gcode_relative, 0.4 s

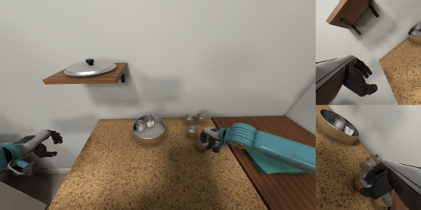R 511 -266 833, 2 0 -100, 99 16 2, 21, tips 15 29 125, 21 65 126, 4 65 125. L 459 388 932, 30 4 -95, -95 -12 -30, 31, tips 15 -24 124, 21 -70 126, 4 -70 125. Base. Head -3 35. Camera 178 -4 1324, 81 -4 -58, -5 -100 0

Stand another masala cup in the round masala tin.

T1 G91 G1 X-0.9 Y-1.3 Z-9.9 A0.0 B0.0 C0.0 S19.5
T1 M100 (thumb) 0.0 2.7 -0.1
T1 M100 (middle) 0.0 -1.5 0.0
T2 G91 G1 X0.0 Y0.0 Z0.0 A0.0 B0.0 C0.0 S30.5
